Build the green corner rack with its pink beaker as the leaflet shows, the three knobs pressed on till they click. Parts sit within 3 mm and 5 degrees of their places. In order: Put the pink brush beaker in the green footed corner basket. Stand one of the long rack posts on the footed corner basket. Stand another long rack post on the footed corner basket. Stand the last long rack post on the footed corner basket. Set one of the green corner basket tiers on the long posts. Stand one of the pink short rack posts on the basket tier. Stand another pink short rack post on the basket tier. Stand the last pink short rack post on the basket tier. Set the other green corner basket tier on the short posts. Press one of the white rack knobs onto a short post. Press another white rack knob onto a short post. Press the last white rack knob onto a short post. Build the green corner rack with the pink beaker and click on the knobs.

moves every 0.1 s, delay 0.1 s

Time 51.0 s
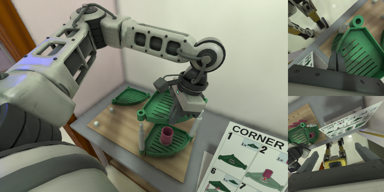C540 R580514281500600500576500436110e590473211 L525577311479598499491499600002e470515341 E540539

L500505497
L500506500
L500506500
L500506500
L500509500
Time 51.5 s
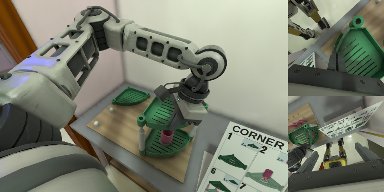C540 R580514281500600500576500436110e590473211 L525580309479598498491500600002e472517341 E540539

L500513500
L500517500
L500519501
L500516501
L500512500
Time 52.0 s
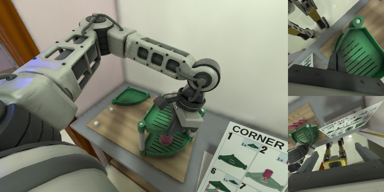C540 R580514281500600500576500436110e590473211 L525588309479598498491500600002e473521342 E540539

L500506500
hold
hold
L500502500499500499528
hold
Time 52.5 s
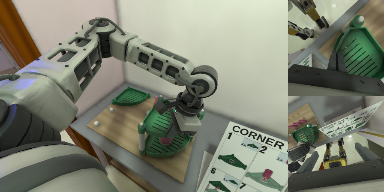C540 R580514281500600500576500436110e590473211 L525590309479598499491499600002e474522342 E540539

hold
hold
L500497500
L500487500e498491499
L501476502500499500500e497485498
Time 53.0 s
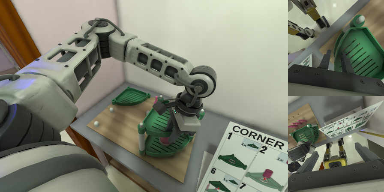C540 R580514281500600500576500436110e590473211 L525591309480598498491500600030e473522342 E540539

L506471512501498499500
L512471524501497497516
L518475535500497496500
L521481542500497496500
L522488546501496496500
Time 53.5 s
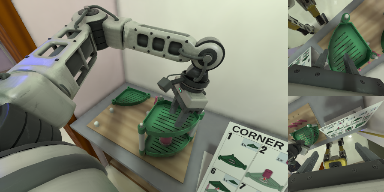C540 R580514281500600500576500436110e590473211 L530577319484599498487500599046e470516341 E540539

L522494548501496496500
L522503549501497496500
L522511548501497496500e514506499
L519521545501496496500
L517530540502496496500
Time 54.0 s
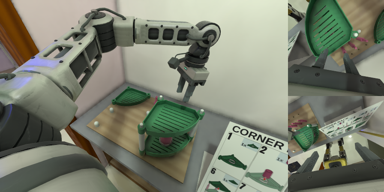C540 R580514281500600500576500436110e590473211 L542575344491600497480501598046e475518341 E540539

L513540532502496495500
L509546524502497495500
L504542514502497496500
L502533505
L501519501501499498500
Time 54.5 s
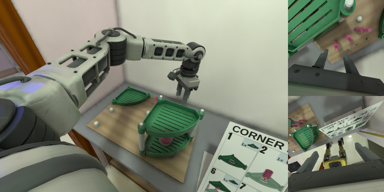C540 R580514281500600500576500436110e590473211 L548595360499600499474501597046e480529341 E540539

L500507499
hold
hold
L502509501
L504520501
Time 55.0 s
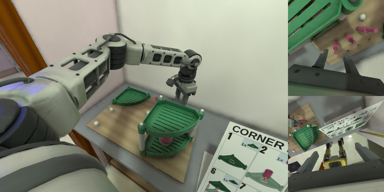C540 R580514281500600500576500436110e590473211 L548600360500600500473500596046e479531341 E540539

L503528500500500501500
L501531500
L500532500
L500529500
L500520500
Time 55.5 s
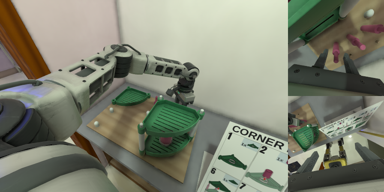C540 R580514281500600500576500436110e590473211 L549614361500600500473500596046e483539340 E540539

L500512500
L500505500
hold
L500500500
L500500500500500500460
L500500500500500500460
L500500500500500500460
hold
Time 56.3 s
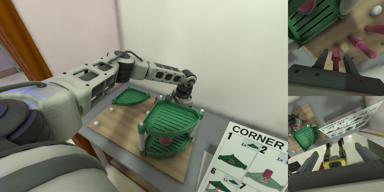C540 R580514281500600500576500436110e590473211 L549621361500600500473500596046e484542340 E540539

hold
L500500500500500500471
hold
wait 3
L500491500
L500480500
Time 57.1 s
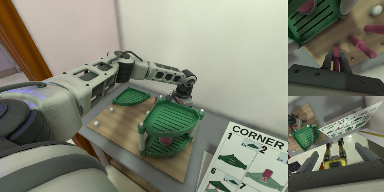C540 R580514281500600500576500436110e590473211 L549620360500600500473500596022e484542340 E540539

L504469502500498500500
L507462503500496500500
L509455501500495500500
L509451498500495500500
L508449493500495500500e503472498
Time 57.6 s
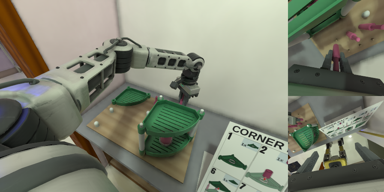C540 R580514281500600500576500436110e590473211 L552600361500600500467500594022e484534340 E540539

L508450488500495501500
L507452484499495501500
L506453480499494500500
L506456474500494500500
L506461468500495500500
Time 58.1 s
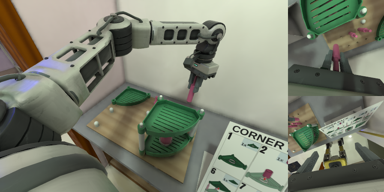C540 R580514281500600500576500436110e590473211 L556573353500600500457500590022e485520339 E540539

L506472462499495500500
L506483460499495500500
L505496465500496501500
L504504473500497500500
L503505485
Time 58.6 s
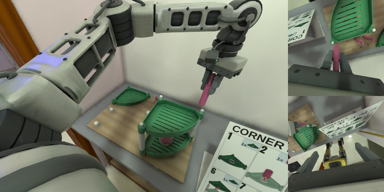C540 R580514281500600500576500436110e590473211 L559563334499600500450499587022e487512336 E540539

hold
L500501500
hold
L499501500
L499505500
L499509499
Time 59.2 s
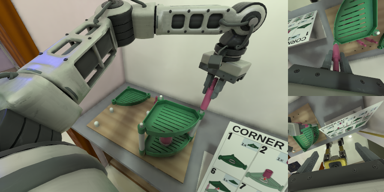C540 R580514281500600500576500436110e590473211 L559564331500600500449500586022e487513336 E540539

L499511500
L499510500501500500500
L500510500
L500510500
L500507500
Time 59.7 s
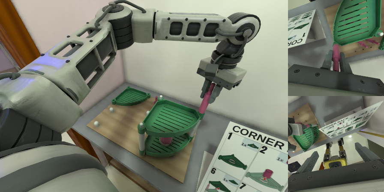C540 R580514281500600500576500436110e590473211 L559570331500600501449499586022e487515337 E540539

hold
hold
hold
L500503501500500500524
hold
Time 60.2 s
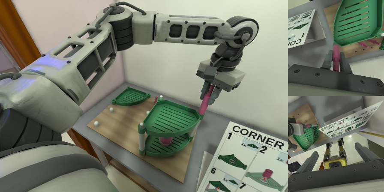C540 R580514281500600500576500436110e590473211 L559571331500600501449499586027e487515337 E540539

hold
hold
L499493500
L500483500
L504477502
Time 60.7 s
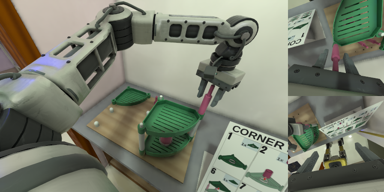C540 R580514281500600500576500436110e590473211 L559570331500600501449499586046e486515337 E540539

L512478506499500501500
L519485514498500502500
L522494523499500503500
L516505529499500503500
L505516533499500502500
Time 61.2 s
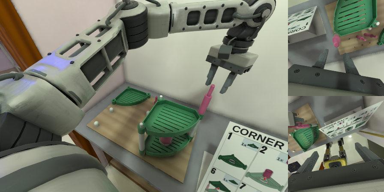C540 R580514281500600500576500436110e590473211 L567562339497600499449500586046e495513333 E540539

L493524534499500502500
L482530533499500502500
L474532530498500503500
L470533526498500503500
L468533522499500503500
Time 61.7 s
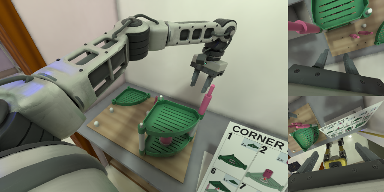C540 R580514281500600500576500436110e590473211 L557578357491599495449500586046e494523336 E540539

L466532520499500503500
L464532518498500503500e477511510
L464532516498500503500
L467529513
L473523510499500502500
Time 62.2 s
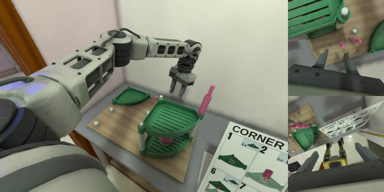C540 R580514281500600500576500436110e590473211 L540594366486599492449500586046e484528340 E540539

L483514506
L493506502
hold
hold
hold
L502509501
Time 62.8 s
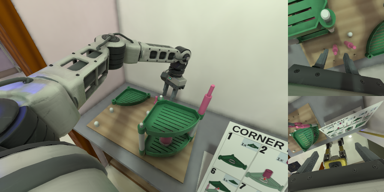C540 R580514281500600500576500436110e590473211 L534599368485599491449500586046e478531342 E540539

L503520502
L502529501
L500532500
L500531500
L500528500
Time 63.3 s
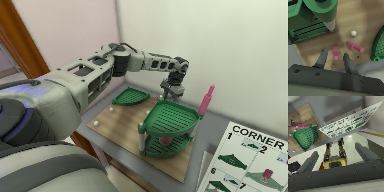C540 R580514281500600500576500436110e590473211 L534612368485598491449500586046e481537341 E540539

L500521500
L500513500
L500505500
hold
L500500500
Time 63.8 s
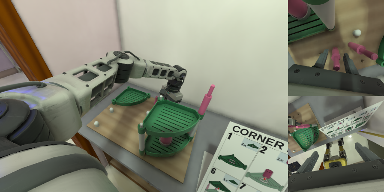C540 R580514281500600500576500436110e590473211 L534620368485598491449500586046e483542340 E540539

L500500501500500501460
L500500500500500501460
L500500499500500500460
L500500500500500500478
hold
hold
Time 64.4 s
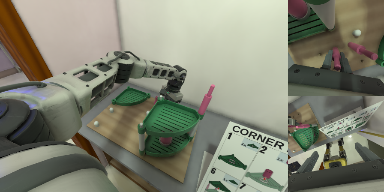C540 R580514281500600500576500436110e590473211 L534620368484598491449500586021e483543340 E540539

hold
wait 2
L500491500
L500480500
L502468499500498500500
L504460498500497500500
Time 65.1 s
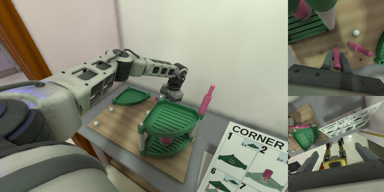C540 R580514281500600500576500436110e590473211 L534616368484598491449500586021e482540340 E540539

L506454496500497500500
L508451494500497500500
L507449491499496500500
L506449487499496500500e497472498
L503450483500497500500
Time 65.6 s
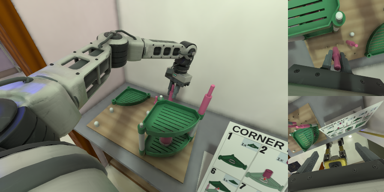C540 R580514281500600500576500436110e590473211 L538591366485598490444500583021e480528341 E540539

L499452479500497501500
L494457473499496501500
L489461469499496500500
L481469465500496500500
L475476461499496500500
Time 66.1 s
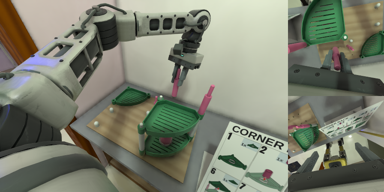C540 R580514281500600500576500436110e590473211 L536566353486598490438500579021e474515340 E540539

L471485459499496501500
L468493460499497501500
L465500461499497500500
L464505462499496500500e464500496
L463509463499496501500
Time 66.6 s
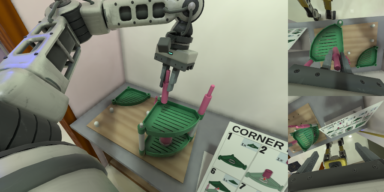C540 R580514281500600500576500436110e590473211 L520559331487598489433499574021e455513340 E540539

L463511466499496501500
L468510473499497500500
L475508480499498500500
L487505489
L496502496
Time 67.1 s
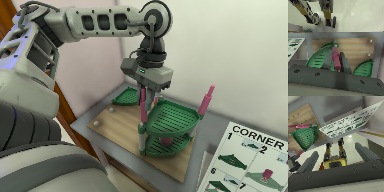C540 R580514281500600500576500436110e590473211 L502564315487598488429499570021e439516337 E540539

hold
hold
L500506500
L499511500501500500500
L499511500
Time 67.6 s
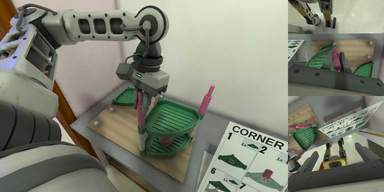C540 R580514281500600500576500436110e590473211 L501566314487598487429499570021e438516337 E540539

L500510501501500499500
L500510500
L500510500
L500507500
hold
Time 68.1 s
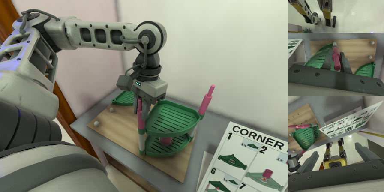C540 R580514281500600500576500436110e590473211 L501571314488599488429499570021e437519337 E540539

hold
L499503501500500500524
hold
L500502500
hold
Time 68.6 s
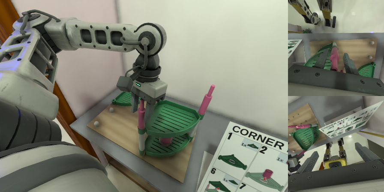C540 R580514281500600500576500436110e590473211 L500572314487599488429499570045e437519337 E540539

L500498500
L500489500
L501479501
L506477506
L512482512501500499500e509489500
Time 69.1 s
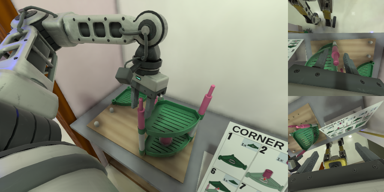C540 R580514281500600500576500436110e590473211 L501566315488599489429499570045e437517337 E540539

L521489523e515491503
L528496533502500498500e521495505
L531503538502500498500e523498506
L530508540502500498500
L528512541502500498500
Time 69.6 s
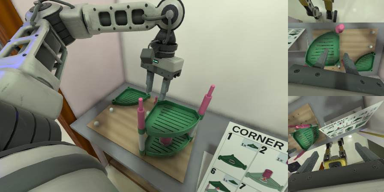C540 R580514281500600500576500436110e590473211 L514563330490599491429499570045e446514339 E540539

L525515541502500498500
L522518542503500497500
L518522542503500497500
L513526542503500498500
L508529541503500498500
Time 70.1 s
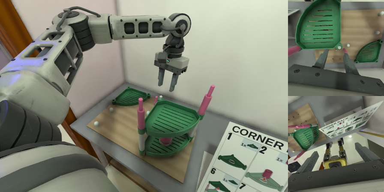C540 R580514281500600500576500436110e590473211 L526572353494600494428500570045e458518342 E540539

L500532538503500497500
L493535535e498513501
L486538531502500498500
L483538526503500498500
L485533519503500498500
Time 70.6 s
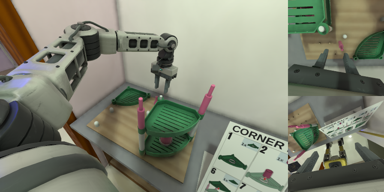C540 R580514281500600500576500436110e590473211 L524590372498600498429500570045e460525343 E540539

L489525512
L495514506501500499500
hold
hold
hold
L501509501
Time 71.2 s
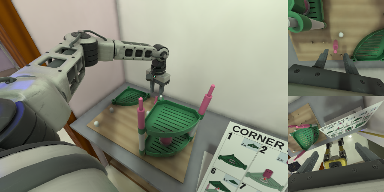C540 R580514281500600500576500436110e590473211 L520599376500600500429500570045e457530343 E540539

L503520502
L502529501
L501532500
L500532499
L500529500
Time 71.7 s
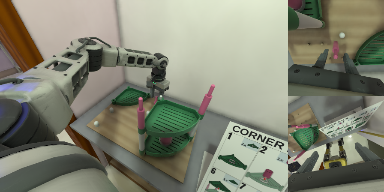C540 R580514281500600500576500436110e590473211 L521610377500600500429500570045e460535343 E540539

L500521500
L500513500
L500506500
hold
hold
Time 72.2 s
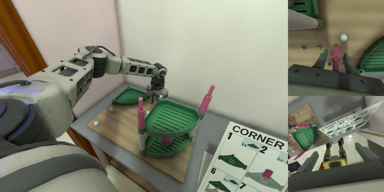C540 R580514281500600500576500436110e590473211 L521620377500600500429500570045e462540343 E540539

L500499500500500500460
L500499500500500500460
L500500500500500500460
hold
hold
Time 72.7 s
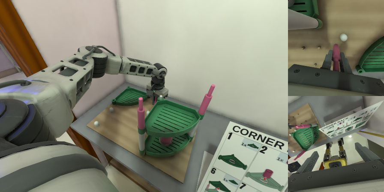C540 R580514281500600500576500436110e590473211 L521620377500600500429500570021e462540343 E540539

hold
L500491500
L500481500
L501470501
L501462501e495480501
L502455500
L502451499
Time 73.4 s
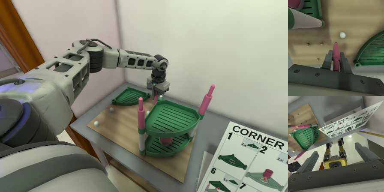C540 R580514281500600500576500436110e590473211 L521608377500600500429500570021e460534343 E540539

L502449497
L502449494
L501450489
L501452486
L500455479
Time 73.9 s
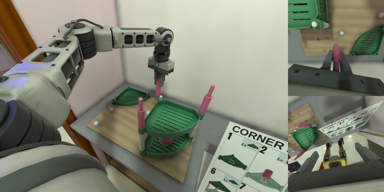C540 R580514281500600500576500436110e590473211 L522581374500600500429500570021e457523342 E540539

L500460473
L500472468e492485496
L500485464
L500498467
L501506474
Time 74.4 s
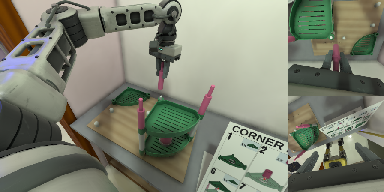C540 R580514281500600500576500436110e590473211 L522563359500600501429499570021e452515340 E540539

L501507486
L500503496
hold
hold
L500505500
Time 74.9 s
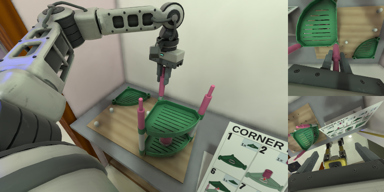C540 R580514281500600500576500436110e590473211 L522565352500600500429500570021e451516340 E540539

L500510499501500499500
L499511499
L500510499
L500510500
L500510500
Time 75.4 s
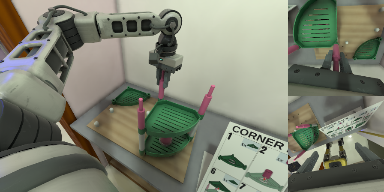C540 R580514281500600500576500436110e590473211 L522569351501600501428500570021e450517340 E540539

L500506500
hold
hold
hold
L500504500499500500524
hold
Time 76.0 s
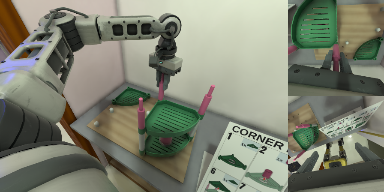C540 R580514281500600500576500436110e590473211 L522571352501600501428500570021e450518341 E540539

L500502500
hold
L500493500
L500482500
L505476504500501500500
